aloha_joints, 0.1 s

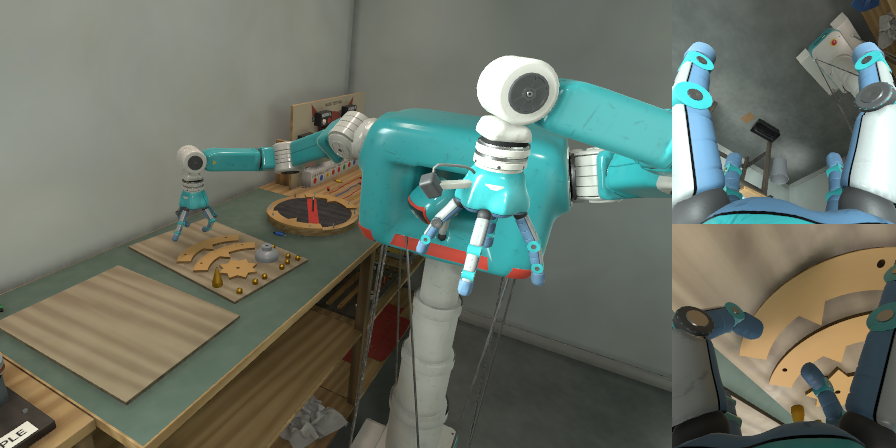R joints -35 56 43 92 -116 95 55, 128 -712 932, 0 -1 -100, -8 100 -1, 47, tips 0 -30 111, 95 0 110, 0 30 111, -89 0 115. L joints 102 42 -68 79 -74 104 -28, 484 124 1242, 0 0 -100, 0 -100 0, 126, tips 0 73 123, 73 0 123, 0 -73 123, -73 0 123. Torso joints 539. Base. Camera 1025 177 1504, -83 -40 -40, -46 89 7
[1.786, 0.734, -1.181, 1.383, -1.295, 1.810, -0.493, 1.00, 0.000, 0.073, 0.123, 0.073, 0.000, 0.123, 0.000, -0.073, 0.123, -0.073, 0.000, 0.123, -0.614, 0.971, 0.750, 1.610, -2.022, 1.666, 0.962, 0.37, 0.000, -0.030, 0.111, 0.095, 0.000, 0.110, 0.000, 0.030, 0.111, -0.089, 0.000, 0.115, 0.539, 0.000, 0.000, 0.000]

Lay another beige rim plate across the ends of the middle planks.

[1.786, 0.735, -1.181, 1.385, -1.294, 1.810, -0.493, 1.00, 0.000, 0.073, 0.123, 0.073, 0.000, 0.123, 0.000, -0.073, 0.123, -0.073, 0.000, 0.123, -0.581, 0.964, 0.693, 1.566, -2.046, 1.620, 0.930, 0.37, 0.000, -0.029, 0.111, 0.097, 0.000, 0.108, 0.000, 0.030, 0.111, -0.093, 0.000, 0.111, 0.539, 0.000, 0.000, 0.000]
